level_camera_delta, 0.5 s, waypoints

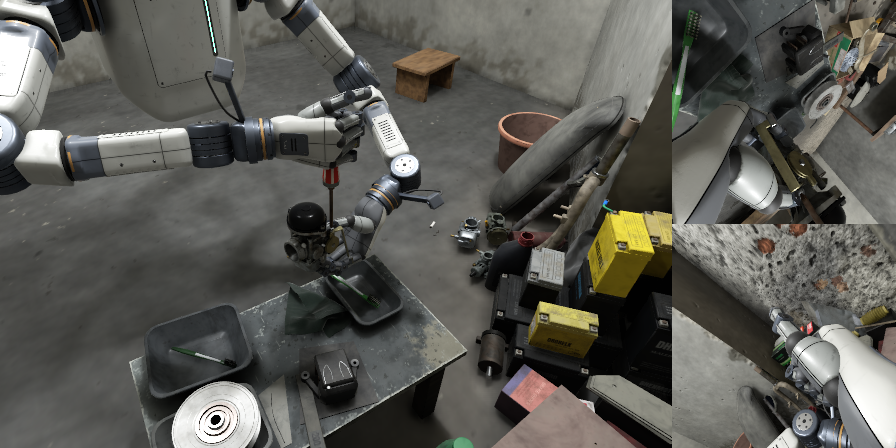R 27 292 614, 67 4 74, 75 -2 -67, 0, tips 67 94 80, 22 42 70, 5 41 71, -11 37 69, -29 45 73. L -28 513 547, -80 -23 -56, 7 -95 30, 50, tips 12 -13 124, 23 -70 125, 6 -87 125, -17 -85 121, -26 -73 108. Camera 916, -1 64 77, 100 2 0

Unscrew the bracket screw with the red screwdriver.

R457504515500430503500t498501500i500501496m500502497r500501496l500501499 L497499504501534500486t504473495i498514497m500517497r507508499l492501500
